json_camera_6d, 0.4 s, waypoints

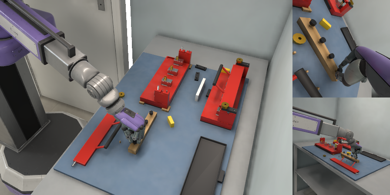R -43 148 946, -5 89 45, 99 10 -10, 0, tips 15 38 122, 15 65 123, 7 33 77, -8 30 70, -17 30 62. Base. Camera 820, 0 -72 -69
{"arm": {"position": [-0.043, 0.148, 0.946], "rotation": [0.138, -0.445, 0.885, 0.989, 0.104, -0.102], "gripper": 0.000, "thumb": [0.015, 0.038, 0.122], "index": [0.015, 0.065, 0.123], "middle": [0.007, 0.033, 0.077], "ring": [-0.008, 0.030, 0.070], "little": [-0.017, 0.030, 0.062]}, "base": [0.000, 0.000, 0.000]}

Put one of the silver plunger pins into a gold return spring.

{"arm": {"position": [-0.041, 0.121, 0.924], "rotation": [0.143, -0.445, 0.884, 0.989, 0.104, -0.107], "gripper": 0.000, "thumb": [0.016, 0.043, 0.120], "index": [0.015, 0.061, 0.122], "middle": [0.007, 0.033, 0.077], "ring": [-0.008, 0.030, 0.068], "little": [-0.016, 0.031, 0.062]}, "base": [0.000, 0.000, 0.000]}
